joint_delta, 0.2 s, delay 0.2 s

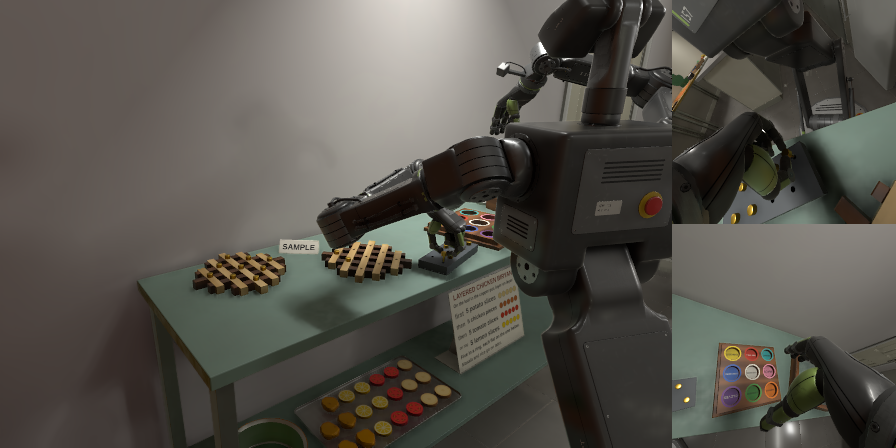R joints 117 36 -84 109 -98 93 -108, 464 -104 328, 1 0 -100, 100 0 1, 96, tips 15 -12 123, 21 106 124, 4 106 125, -13 107 122, -28 104 102. L joints 49 43 -56 115 101 -96 -74, 303 132 43, 1 0 -100, 77 64 1, 2, tips 18 -34 106, 19 -57 108, 7 -44 67, -10 -40 59, -21 -39 54. Torso joints 415. Base. Camera -663 638 484, 92 -21 -32, -22 -98 0

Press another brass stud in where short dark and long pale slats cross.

Rt500500500 L475629576522564530520498t501491496i502510494m500500497r500499498l500499498 B500500500
